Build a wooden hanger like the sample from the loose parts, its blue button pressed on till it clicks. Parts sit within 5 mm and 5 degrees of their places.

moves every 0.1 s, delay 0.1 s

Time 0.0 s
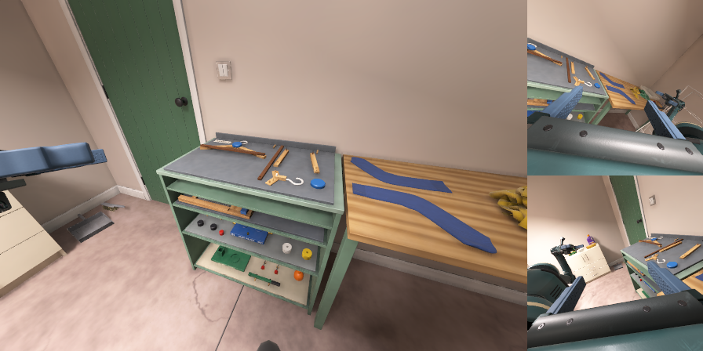C531 R583533289417508555556513582110e615599240 L446527303578508562560464429110e386596257

hold
R500498500 L500498500
R500493500e500493500 L500493500e500493500
R500486500e499486500 L500486500e501486500
R500479500e500479500 L500479500e500480500
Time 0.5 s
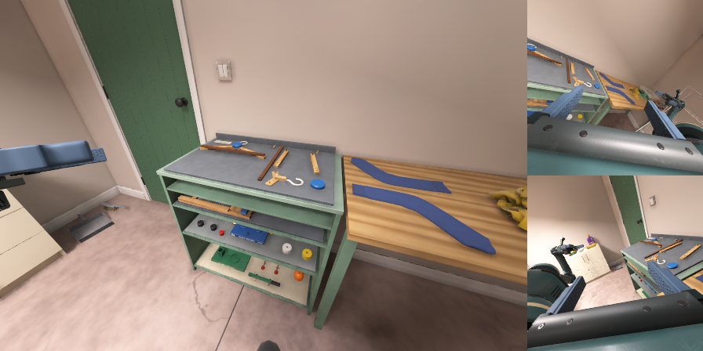C531 R583532289417508555556513582110e615599240 L446527303578508562560464429110e386596258

R500475500e503475501 L500475500e497474501
R500474500e503475501 L500475500e497474501
R500476500e502477500 L500476500e498476501
R500478500e500478500 L500478500e499478500
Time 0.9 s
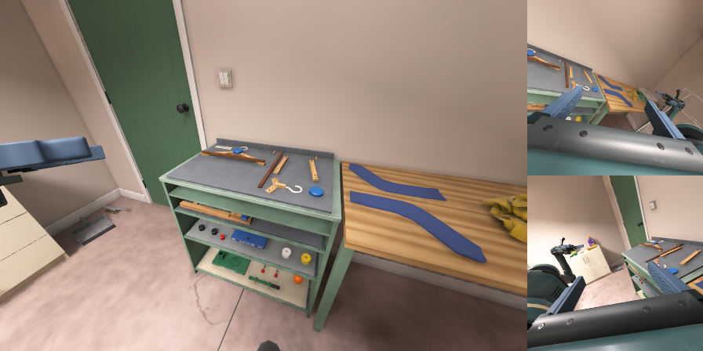C531 R583531289417508555556513582110e616598240 L446526303578508562560464429110e385594258

R500479500e500479500 L500479500e500479500
R500480500e499480500 L500479500e501480500
R500480500e499480500 L500480500e501480500
R500480500e500479500 L500479500e500479500
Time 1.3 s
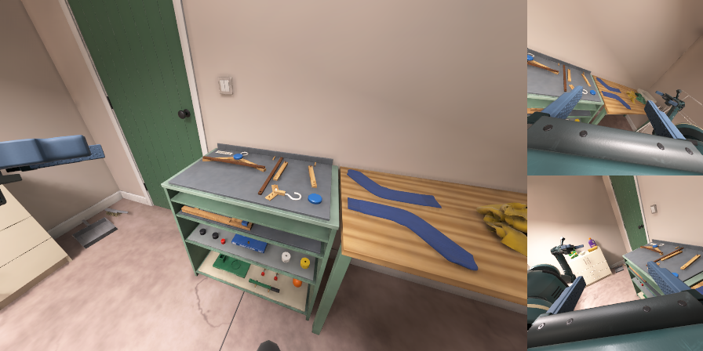C531 R583531289417508555556513582110e616598240 L446525303578508562560464429110e385594258

R500480500e500480500 L500480500e500479500
R500480500e499480500 L500480500e501481500
R500480500e499480500 L500481500e502481499
R500483500e497482499 L500483500e503484498
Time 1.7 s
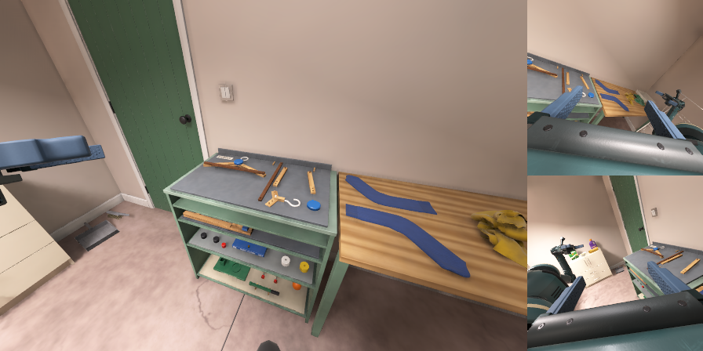C531 R583531289417508555556513582110e616599240 L446526303578508562560464429110e385595258

R500489500e496488498 L500488500e505489498
R500495500
hold
hold
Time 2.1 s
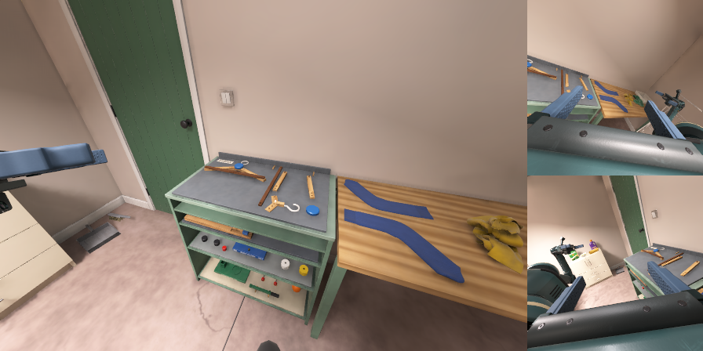C531 R583533289417508555556513582110e614600240 L446527303578508562560464429110e387596257

hold
hold
hold
B501502499
B502504496
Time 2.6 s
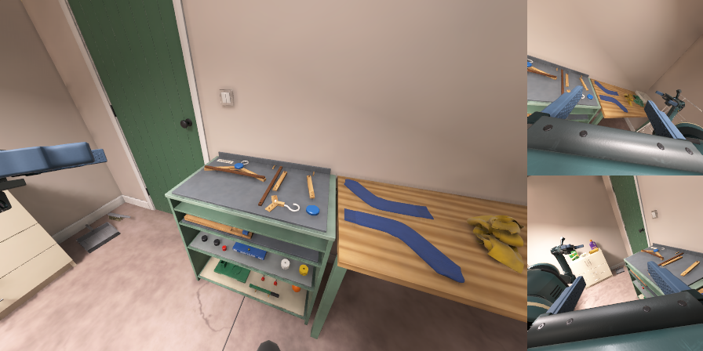C531 R583533289417508555556513582110e614599240 L446527303578508562560465429110e386596258

B504507493
B505510491
B507513489
B508516486
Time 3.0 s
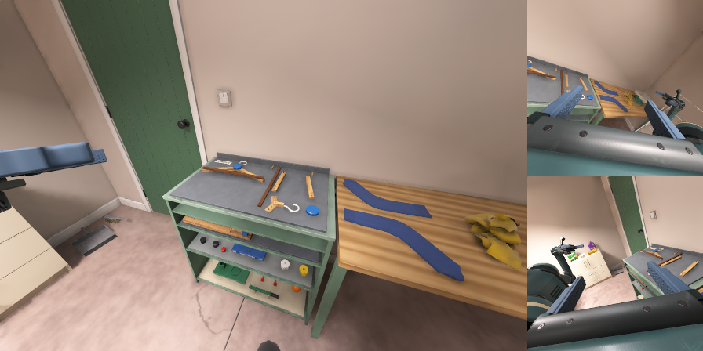C531 R583533289417508555556513582110e615599240 L446527303578508562560465429110e387596257

B510519483
B511521481
B512523479
L500500500 B513526477
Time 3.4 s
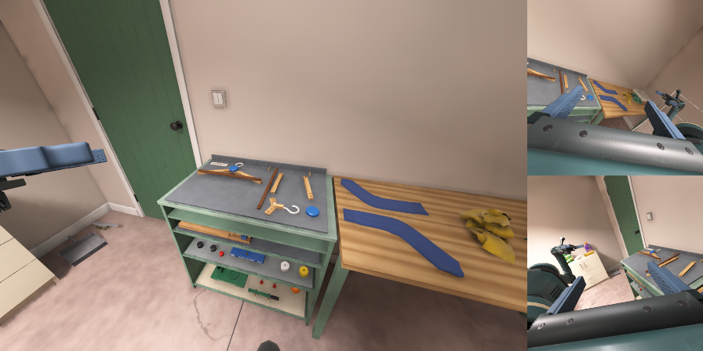C531 R583533289417508555556513582110e616599240 L446527303578508562560465429110e387596256

B515528476
B516530474
B517532472
B518533470
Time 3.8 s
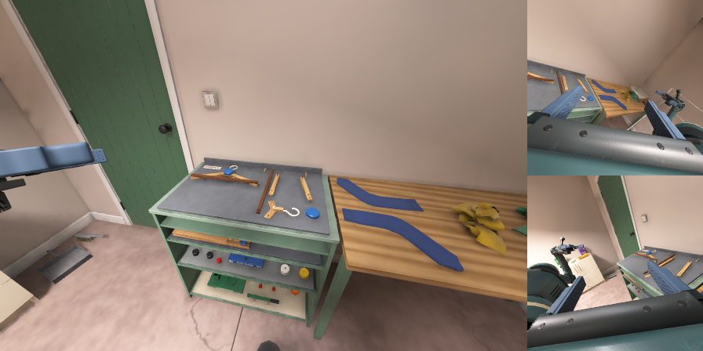C531 R583533289417508555556513582110e615599240 L446527303578508562560465429110e386596257

B519535468
B519536467
B520538466
B521539466
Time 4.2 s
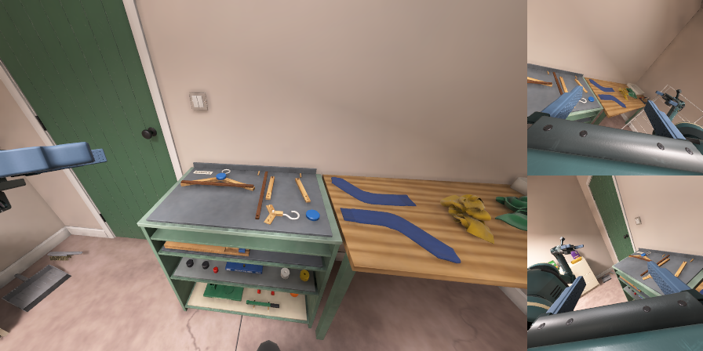C531 R583533289417508555556513582110e615599240 L446527303578508562560465429110e386596258

B521539465
B521539464
B522540464
B522541464
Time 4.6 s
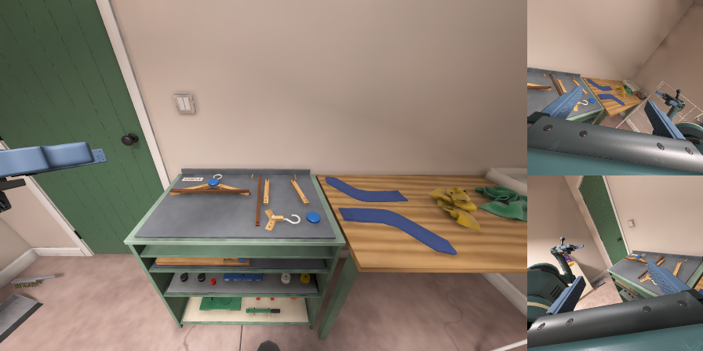C531 R583533289417508555556513582110e616599240 L446527303578508562560465429110e388596255

B522541464
B522540464
B522539464
B521539465
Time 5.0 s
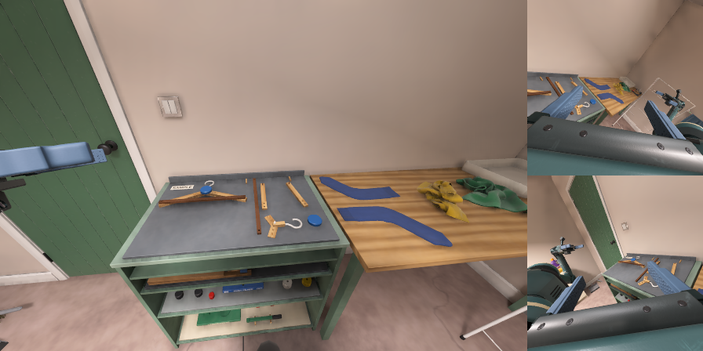C531 R583532289417508555556513582110e615599240 L446527303578508562560464429110e386596258

B520538466
B520537467
B519536468
B518534469
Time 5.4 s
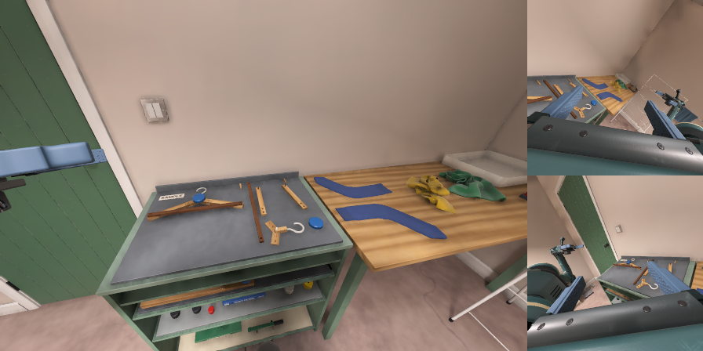C531 R583533289417508555556513582110e615599240 L446527303578508562560464429110e386596257

B518533470
B517531472
B515529474
B514527476
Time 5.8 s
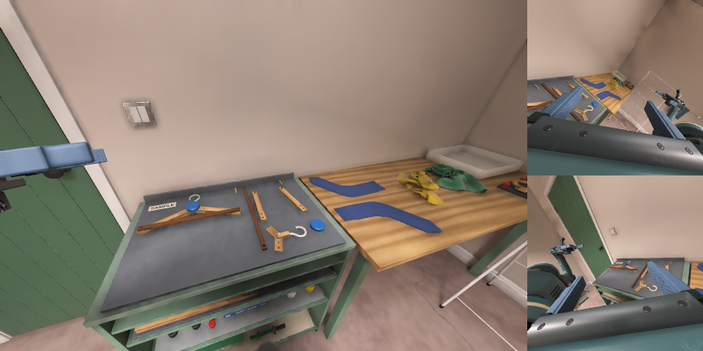C531 R583532289417508555556513582110e616599240 L446527303578508562560464429110e388596256

B513525478
B512522480
B510519483
B509517485
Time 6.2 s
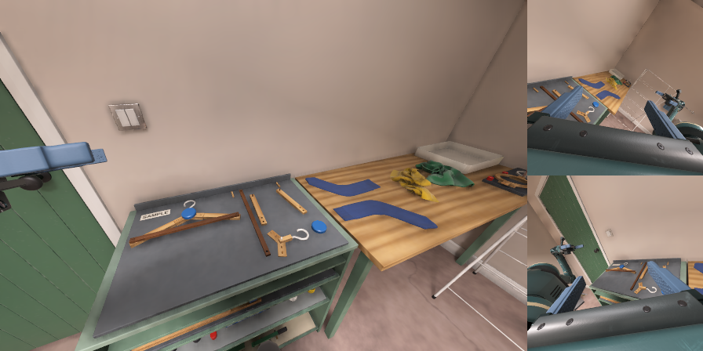C531 R583532289417508555556513582110e615599240 L446527303578508562560464429110e387596257

B507515487
B506512489
B505509492
B503506495
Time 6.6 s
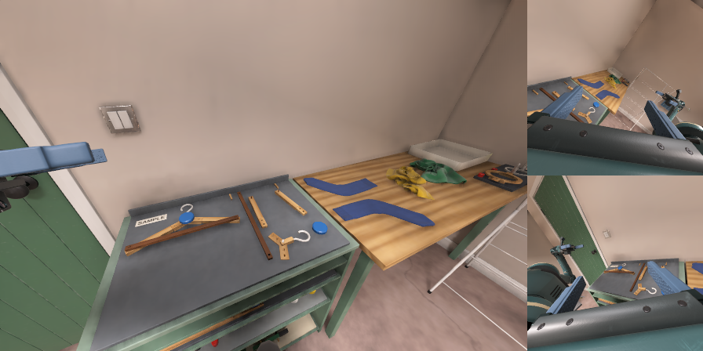C531 R583532289417508555556513582110e615599240 L446527303578508562560464429110e387596258

hold
hold
hold
hold
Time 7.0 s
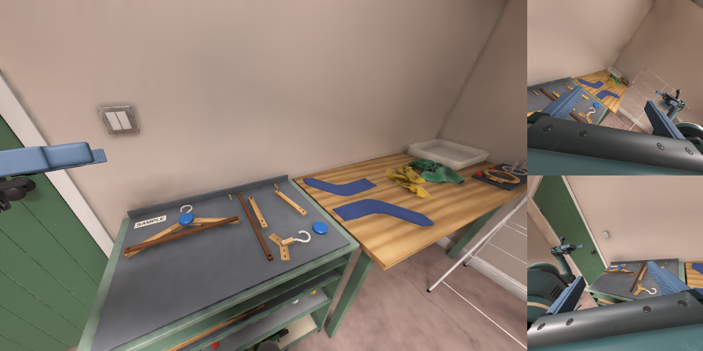C531 R583533289417508555556513582110e615599240 L446527303578508562560465429110e386596258

hold
hold
hold
R504511504496504497460 L512512507499502504460
R507522509492508494460 L524524514498504508460
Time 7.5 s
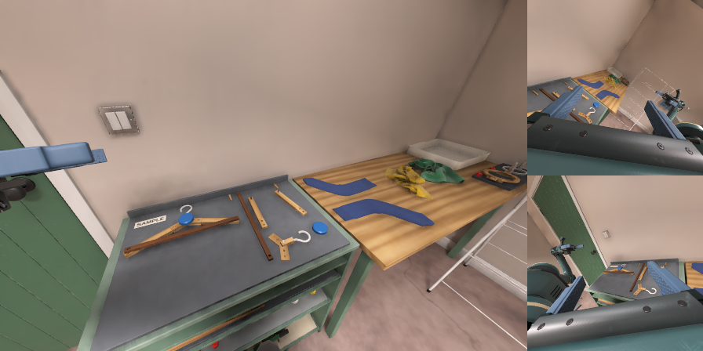C531 R583534290418510557558513581106e615599239 L448529304578510561560465428108e387596258

R510531512490511492460 L533533519498505511460
R511534513489512492460 L536536521498506512460
R511536513488513491460 L537538522498506513460
R511537513488513491460 L537539522498506513460
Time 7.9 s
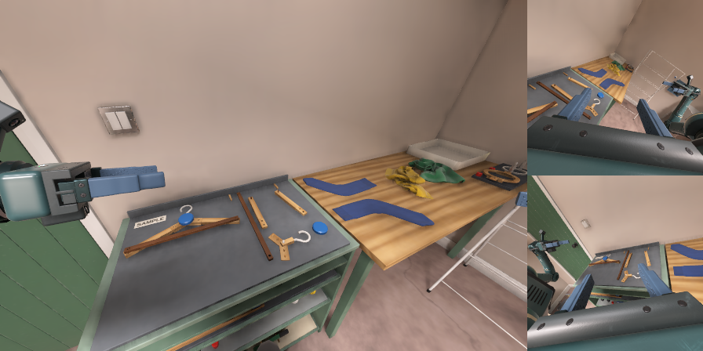C531 R588548295431529567572518567070e614601233 L462544313580525554560473424072e385594259

R512538512488513491468 L536539521498506513462e507495522
R512538512488513491500 L535539521498506513500
R512538512488513491500 L535539521498506513500
R512539511489513491500 L535540521498505512500
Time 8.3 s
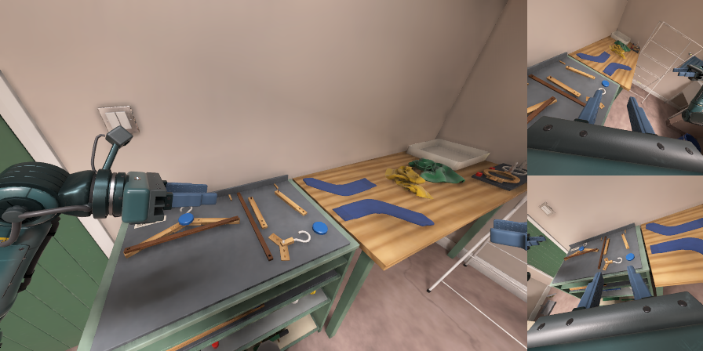C531 R593564300449549571585517549038e612603226 L477560322578542546557482420036e390592269

R512540511489513491500 L535540521498505512500
R513540510488513491500 L535541520498506512500
R513541510488513491500 L534541521498506512500
R513541510488512491500 L534541521498505512500
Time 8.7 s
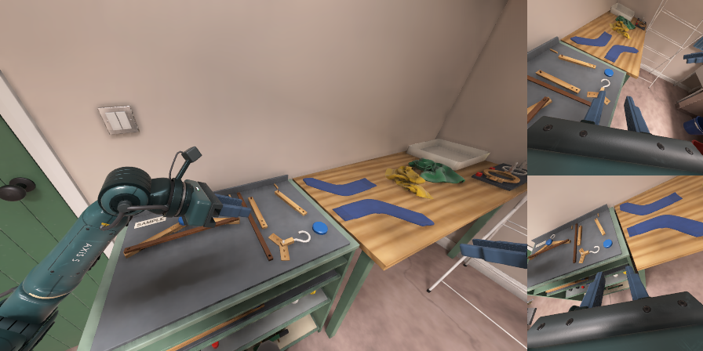C531 R599583305473568568596511527038e610603220 L493580332572558538553489416034e401594280

R512542510488512491500 L533541521498505513500
R512541509488513491500 L533541520498505512500
R511537508490512492500 L533542520498505512500
R510530506492509493500 L533542520498505512500
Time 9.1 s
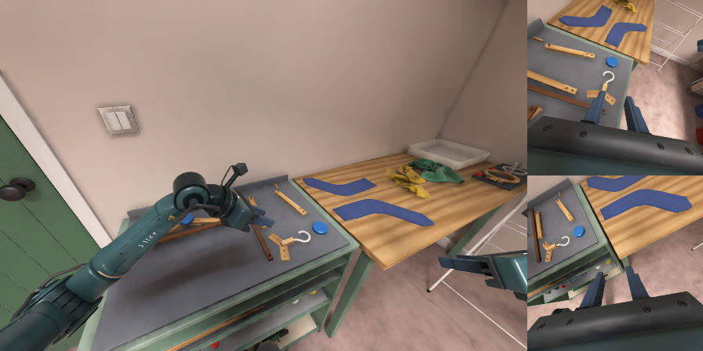C531 R603599309493580559600502509038e612601217 L507598340563571530547495412034e414595289

R506518503495505496500 L532542520498505512500e538500516
R502507501 L531541520498505511500
L526535517498505510500
L520527513499503508500
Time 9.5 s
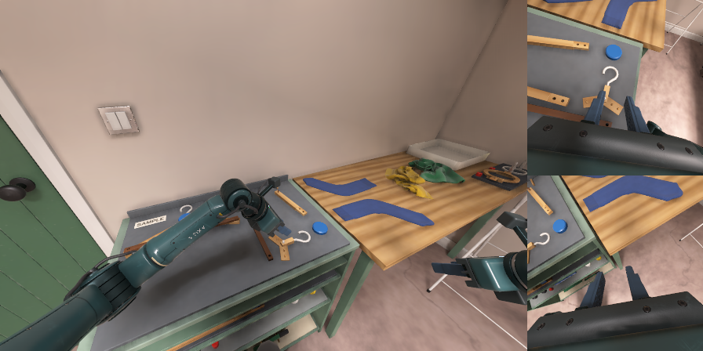C531 R604603309496582557600500506038e612601217 L517612347555580524542499409034e429594295

L512516507500502504500
hold
L500500501500500500500
hold
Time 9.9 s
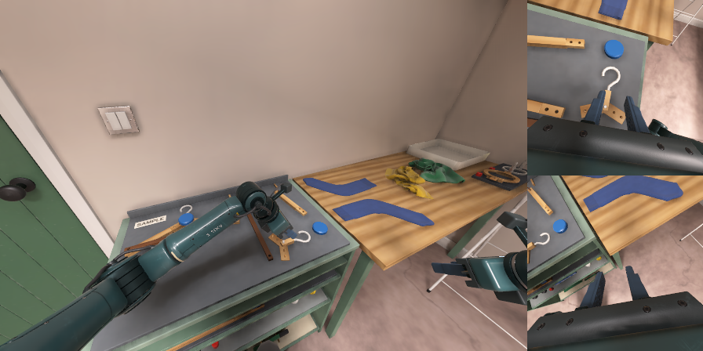C531 R604603309496582557600500506038e612601217 L520616349552582523540500408034e433594296

L500502501
L501512504
L502524508500499501500
L503531510
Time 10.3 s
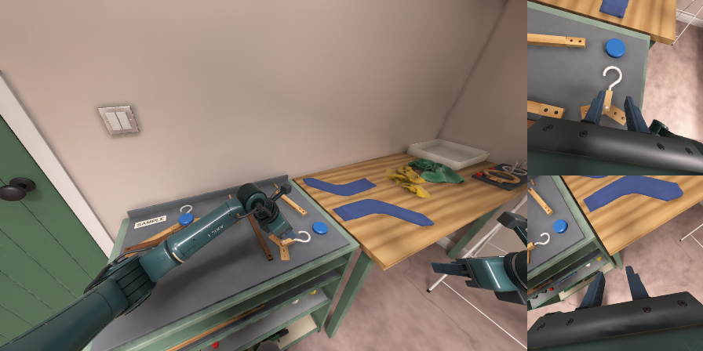C531 R604603309496582557600500506038e612601217 L520623351551583523541500409034e434595295

L504532509
L504527505500499500500
L504521503
L503511501
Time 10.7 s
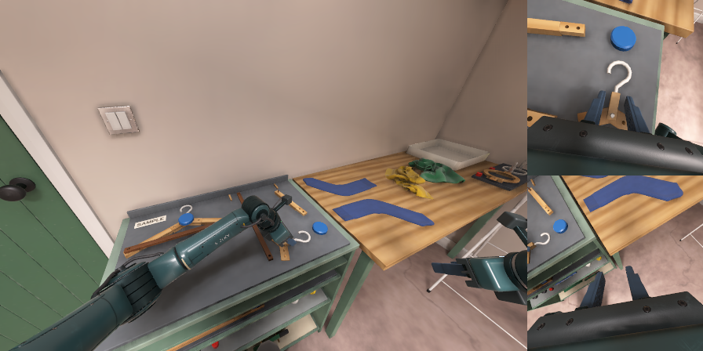C531 R604603309496582557600500506038e612601217 L522633353551583523542500409034e436597294

hold
L500500500
hold
L499500501500500500466
hold
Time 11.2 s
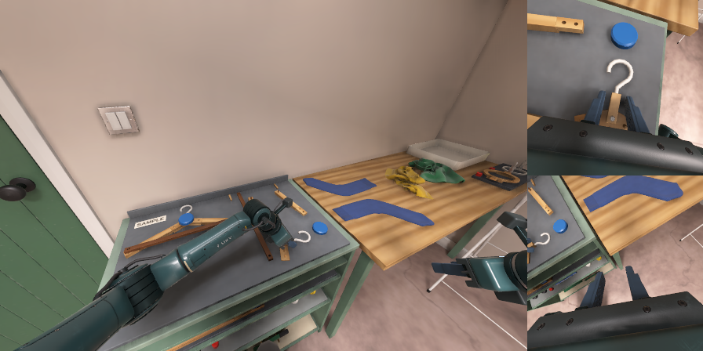C531 R604603309496582557600500506038e612601217 L522634353551583524542500409031e437597294

hold
hold
hold
hold
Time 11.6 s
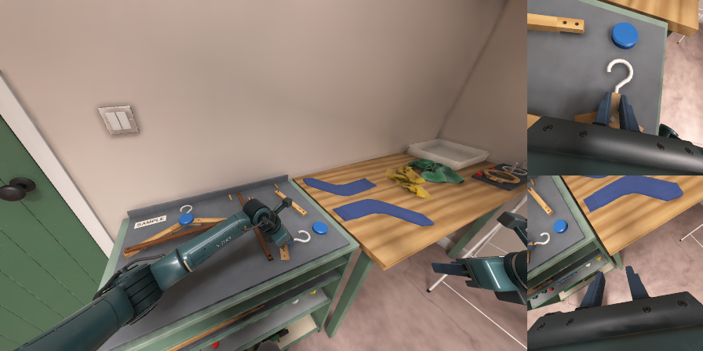C531 R604603309496582557600500506038e612601217 L522634354551583524542500409015e437597294

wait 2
L500485499
L498471499500499500500
L486469497500493500500
L473477495500486500500e479504494
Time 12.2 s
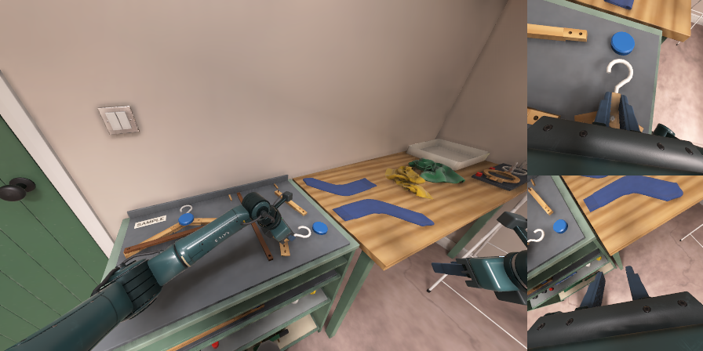C531 R604603309496582557600500506038e612601217 L520625353550583526545501411015e434595295

L465486493500481500500
L464493492500480500500
L464496492500480500500
L464496493500481500500
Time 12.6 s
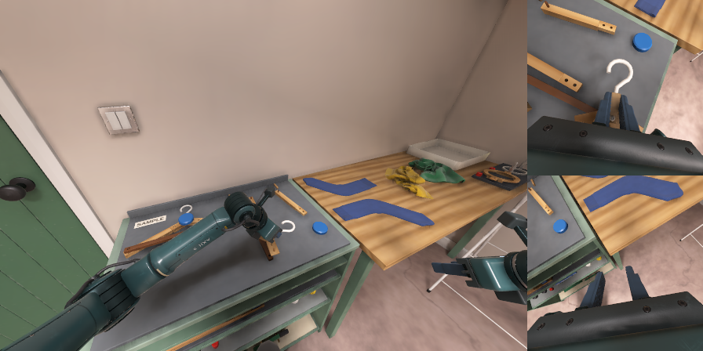C531 R604602309496582557600500506038e612601217 L505620350541582539568501427015e423599289

L464497493500481500500
L464498492499480500500
L464498492499480500500
L463499492500480501500
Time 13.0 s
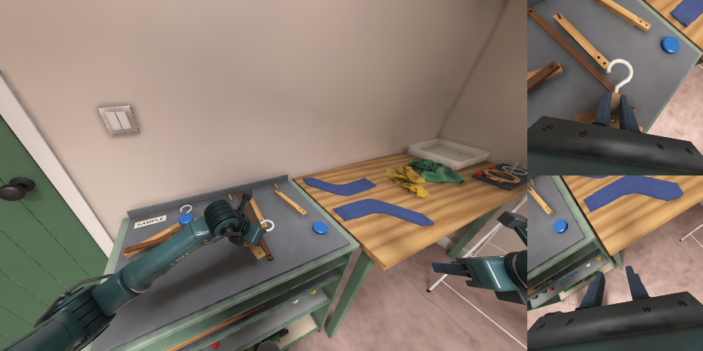C531 R604602309496582557600500506038e612601217 L490619346528582549586501450015e415601283

L463501492500480501500
L463501491500481500500
L463502491500481500500
L463503491500480500500e483499486
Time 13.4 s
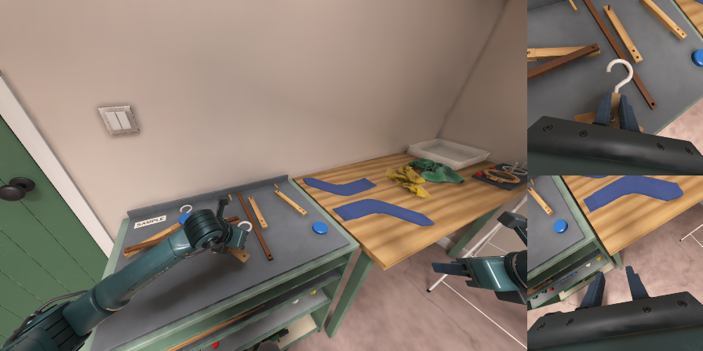C531 R604602309496582557600500506038e612601217 L472619342511582556598501480015e407603276

L464504491500480500500e480494489
L464505490500481500500e477489492
R500500500 L463506490499481501500e476485494
L463506490499480500500e476483494
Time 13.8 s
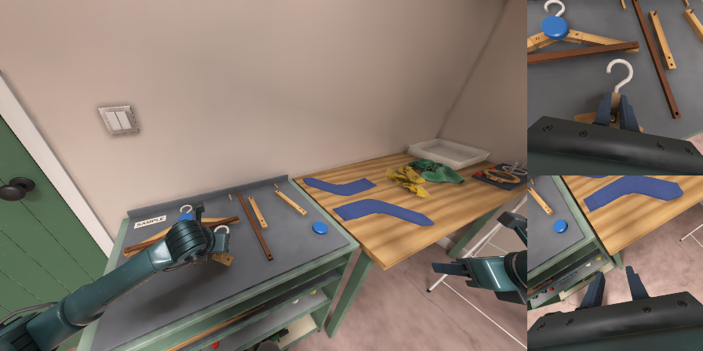C531 R604602309496582557600500506038e612601217 L458620338496582558600501505015e398598272

L463506490500480500500e478484493
L464507490500481500500e480485492
L468514491500483500500e485491489
L474522493500486500500
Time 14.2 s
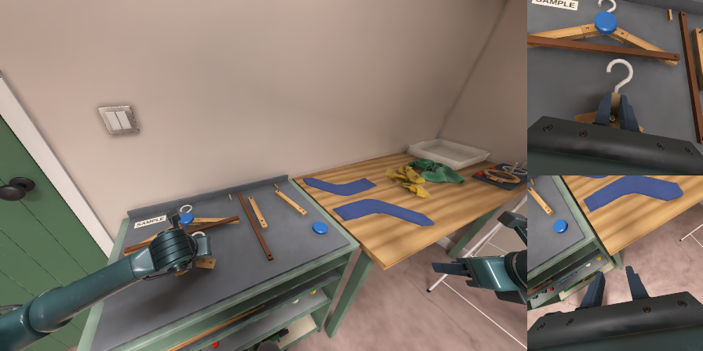C531 R604602309496582557600500506038e612601217 L444624334481581555595501532015e389593269

L485526495500492500500
L495523498
L500515500
hold
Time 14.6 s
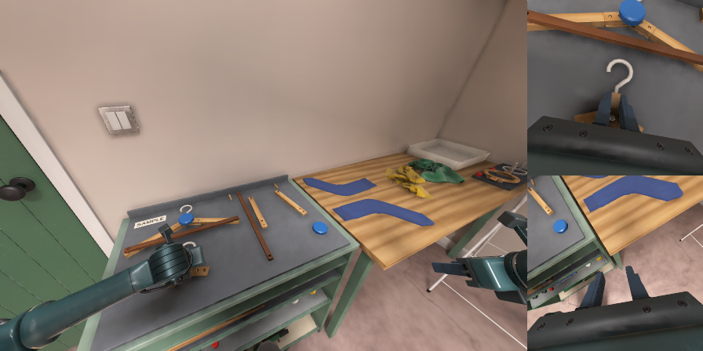C531 R604602309496582557600500506038e612601217 L439633333477581554592501539015e389594265

L501502500499500500500
hold
hold
L500500500500500500500
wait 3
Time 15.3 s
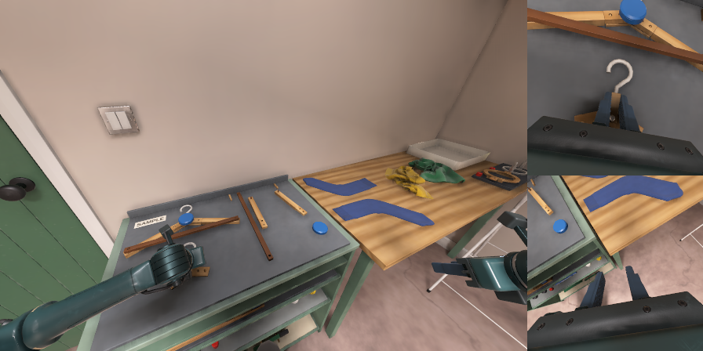C531 R604602309496582557600500506038e612601217 L440633333476581553592501539015e389594265

L500500500500500500514
hold
hold
hold
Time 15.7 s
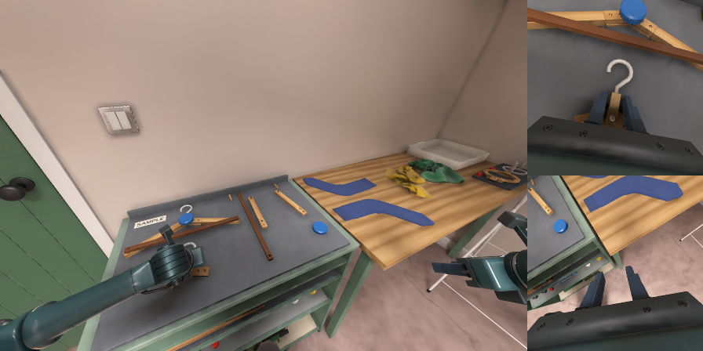C531 R604602309496582557600500506038e612601217 L440633333476581553592501539029e389594265

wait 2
L500487500
L503474501499501500500
L513467508499501501500e507487527
L524470517499501503509e517482544
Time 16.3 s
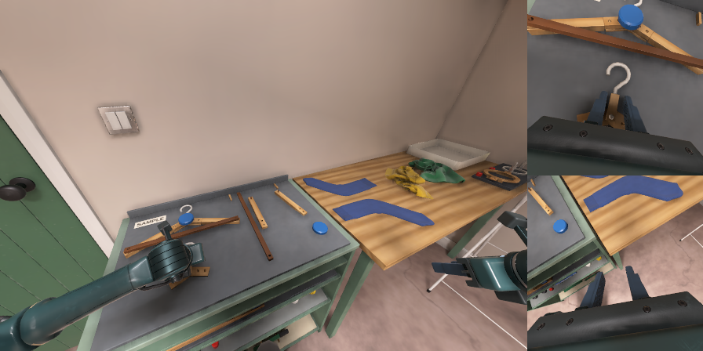C531 R604602309496582557600500506038e612601217 L442624334477582553592502538029e390592270

L534477524499501504500e528480552
L540486527498501504500e535479552
L543491529498501504500e540476549
L544494529498501504500e541472544
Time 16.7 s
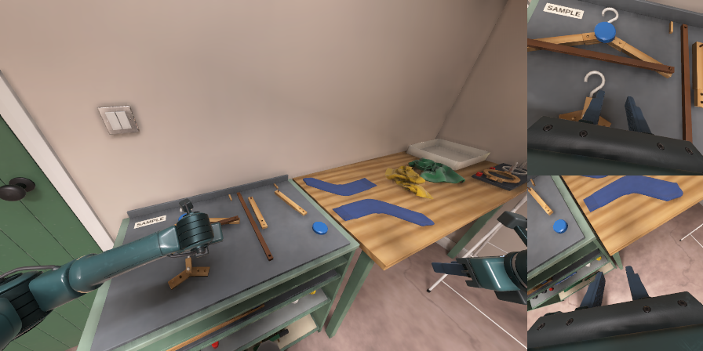C531 R604602309496582557600500506038e612601217 L455617344473581552592507537038e404583291

L544496529499501505500e545468540
L544498529499501505500e547468534
L544500529498501504500e550470528
L544501529498501504500e554479520
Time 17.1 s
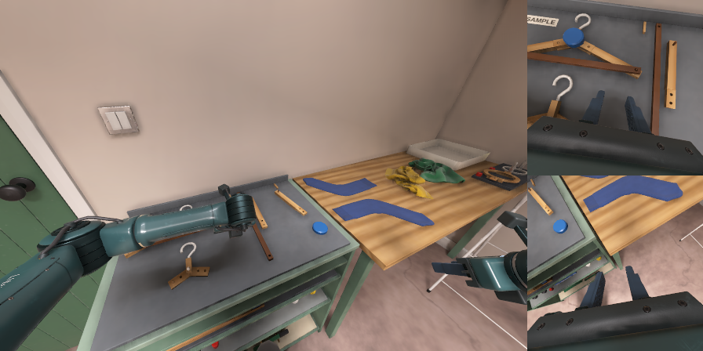C531 R604602309496582557600500506038e612601217 L476616358467580550592515536038e424570306

L543502529499501504500
L543503528499501504500
L537504524499501503500
L529504519499501502500
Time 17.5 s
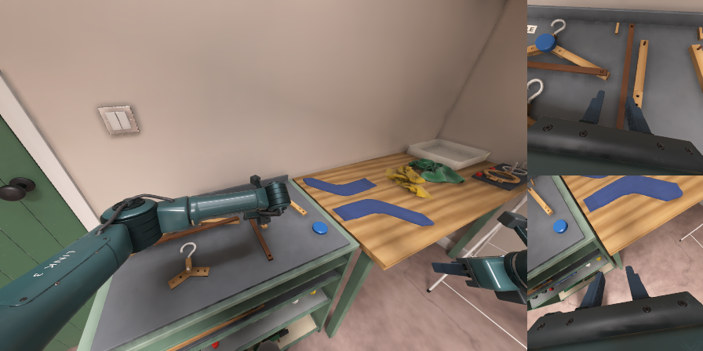C531 R604602309496582557600500506038e612601217 L491616369462579549591521536038e448566309

L515503510500501501500
L505501503
L500501500
L500501500
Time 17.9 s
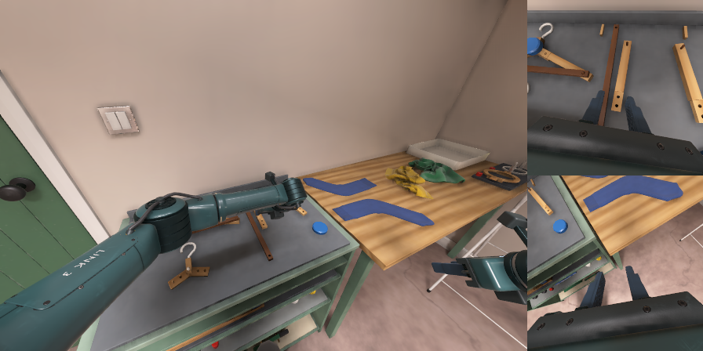C531 R604602309496582557600500506038e612601217 L497617372462578549591523535038e454566309

L500502502
L497510508
L495518515
L494525518
